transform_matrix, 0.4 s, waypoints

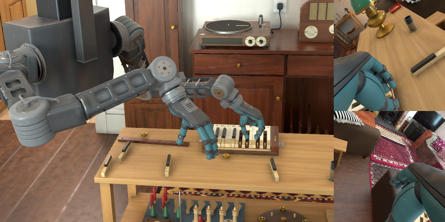R 587 -61 345, 0 0 -100, 100 0 0, 96, tips 15 -12 123, 21 106 124, 4 106 125, -13 107 122. L 395 527 95, 2 1 -100, -81 -59 -2, 19, tips 15 -29 125, 24 -64 126, 7 -64 126, -10 -40 65. Base. Camera 1409 -1121 1019, -60 69 -39, 76 64 -4
right matrix: 0.000 1.000 0.000 0.587 1.000 0.000 -0.001 -0.061 -0.001 0.000 -1.000 0.345; gripper: 0.096; thumb: 0.015 -0.012 0.123; index: 0.021 0.106 0.124; middle: 0.004 0.106 0.125; ring: -0.013 0.107 0.122
left matrix: 0.589 -0.808 0.020 0.395 -0.808 -0.589 0.015 0.527 0.000 -0.025 -1.000 0.095; gripper: 0.019; thumb: 0.015 -0.029 0.125; index: 0.024 -0.064 0.126; middle: 0.007 -0.064 0.126; ring: -0.010 -0.040 0.065
base: 0.000 0.000 0.000

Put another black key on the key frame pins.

right matrix: 0.000 1.000 0.000 0.587 1.000 0.000 0.000 -0.061 0.000 0.000 -1.000 0.345
left matrix: 0.625 -0.780 0.006 0.506 -0.780 -0.625 0.001 0.486 0.003 -0.006 -1.000 0.086; gripper: 0.020; thumb: 0.015 -0.030 0.125; ring: -0.010 -0.041 0.066
